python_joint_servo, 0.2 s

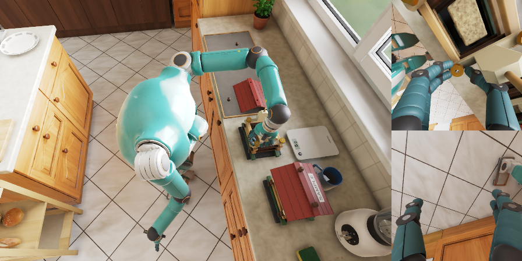R joints 34 1 143 67 164 53 -35, 2 -436 414, 1 1 -100, 0 100 1, 126, tips 0 -75 146, 12 74 147, -12 74 147. L joints 111 35 -75 90 -74 92 64, 427 -15 1026, -8 1 -100, 96 -25 -8, 22, tips 0 24 146, 12 -15 147, -12 -16 147. Torso joints 464. Base. Camera 234 -480 1866, -9 49 -86, 98 18 0
right.servo_j([0.594, 0.012, 2.498, 1.173, 2.867, 0.933, -0.611])
right.gripper.move(0.126)
right.move_thumb(0.000, -0.075, 0.146)
right.move_index(0.012, 0.074, 0.147)
right.move_middle(-0.012, 0.074, 0.147)
left.servo_j([1.938, 0.618, -1.314, 1.578, -1.286, 1.610, 1.124])
left.gripper.move(0.022)
left.move_thumb(0.000, 0.024, 0.146)
left.move_index(0.012, -0.015, 0.147)
left.move_middle(-0.012, -0.016, 0.147)
torso.move(0.464)
base.move(0.000, 0.000, 0.000)

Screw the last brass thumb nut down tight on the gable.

right.servo_j([0.595, 0.012, 2.498, 1.174, 2.867, 0.934, -0.611])
left.servo_j([1.937, 0.619, -1.315, 1.578, -1.287, 1.611, 1.122])
left.gripper.move(0.006)
left.move_thumb(0.000, 0.009, 0.141)
left.move_index(0.012, -0.005, 0.143)
left.move_middle(-0.012, -0.005, 0.143)
